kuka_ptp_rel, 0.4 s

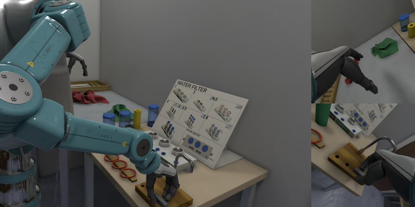R joints -62 25 35 119 39 -30 11, 146 -493 38, 0 0 -100, 93 -37 0, 27, tips 15 26 125, 21 68 125, 4 68 126. L joints 74 61 -77 126 46 -76 68, 459 237 247, 0 0 -100, -100 0 0, 96, tips 15 12 123, 21 -106 124, 4 -106 125. Torso joints 390. Base. Camera -364 -775 480, 81 51 -28, 55 -83 7

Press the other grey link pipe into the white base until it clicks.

R: PTP_REL {A1 0.08, A2 -0.31, A3 0.25, A4 0.12, A5 0.41, A6 -0.22, A7 -0.60}
L: PTP_REL {A1 0.21, A2 0.02, A3 0.12, A4 0.08, A5 0.24, A6 -0.17, A7 -0.06}
SET_torso({t1 -1.5})
